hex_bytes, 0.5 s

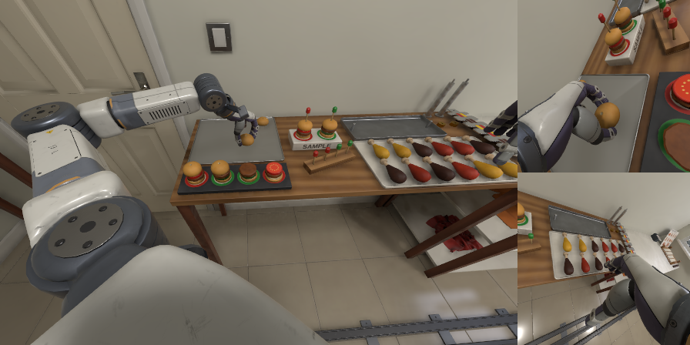R 461 209 276, 0 100 0, 61 0 79, 96, tips 15 -12 123, 21 106 124, 4 106 125, -13 107 122, -28 104 102. L -46 390 535, 0 100 1, -66 1 -75, 48, tips 16 -15 125, 24 -78 125, 6 -78 125, -10 -42 59, -22 -41 54. Base. Head 38 47. Camera 473, 0 73 68, 100 0 0

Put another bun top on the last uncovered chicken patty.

800800800800800800000800800800800800800800800800800800800800800800BBAB9A800800800800AAD8047F38097FE80E80B800800800800800800800800800800800800800800
